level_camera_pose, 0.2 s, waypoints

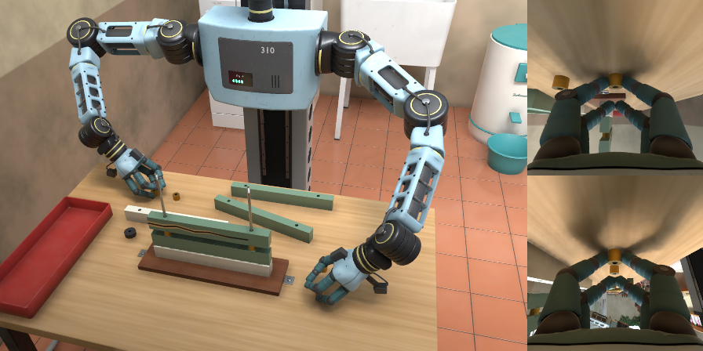R -326 813 1045, 64 75 -17, 27 -1 96, 14, tips 18 -15 131, 19 15 131, -19 7 128, -19 -7 128. L 83 812 684, -65 74 17, -27 -2 -96, 14, tips 19 15 131, 19 -15 131, -19 -7 128, -19 8 128. Base. Camera 839, -2 60 80, 100 4 0
R418703511564575483527499596014t500500500i500500500m500500500r500500500 L521703421435574517473498404014t500500500i500500500m500500500r500500500 B500500500

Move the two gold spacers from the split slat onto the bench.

R418703511564575483527499596013t500499500i500501500m500501500r500499500 L521703421434574517473498404013t500501500i500499500m500499500r500501500
